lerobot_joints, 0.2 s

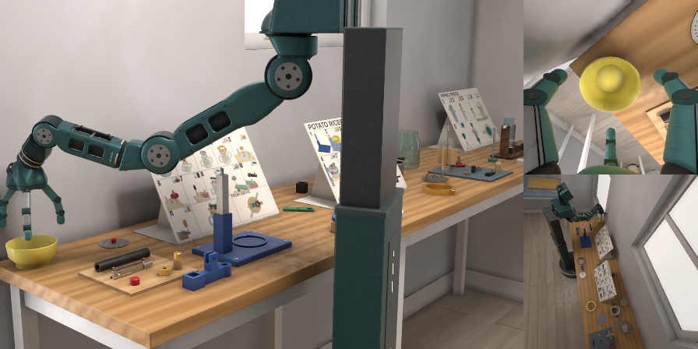R joints -20 52 56 -10 -70 -164, 668 195 99, 0 0 -100, -100 -8 0, 139, tips 0 -78 152, 67 39 153, -67 39 153. Torso joints 688. Base. Camera -420 1487 567, 35 -91 -21, -93 -35 0
{"j1.pos": -20.1, "j2.pos": 52.5, "j3.pos": 55.7, "j4.pos": -10.5, "j5.pos": -69.7, "j6.pos": -164.4, "grip.pos": 94, "thumb_x.pos": 0.0, "thumb_y.pos": -78.3, "thumb_z.pos": 152.3, "index_x.pos": 67.2, "index_y.pos": 38.8, "index_z.pos": 152.7, "middle_x.pos": -67.2, "middle_y.pos": 38.8, "middle_z.pos": 152.7, "t1.pos": 687.5, "forward.pos": 0.0, "left.pos": 0.0, "turn_left.pos": 0.0}

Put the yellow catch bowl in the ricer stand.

{"j1.pos": -20.1, "j2.pos": 51.8, "j3.pos": 52.9, "j4.pos": -10.8, "j5.pos": -66.4, "j6.pos": -163.8, "grip.pos": 94, "thumb_x.pos": 0.0, "thumb_y.pos": -78.3, "thumb_z.pos": 152.3, "index_x.pos": 67.7, "index_y.pos": 38.6, "index_z.pos": 152.6, "middle_x.pos": -67.7, "middle_y.pos": 38.6, "middle_z.pos": 152.6, "t1.pos": 687.5, "forward.pos": -0.1, "left.pos": 0.0, "turn_left.pos": 0.0}
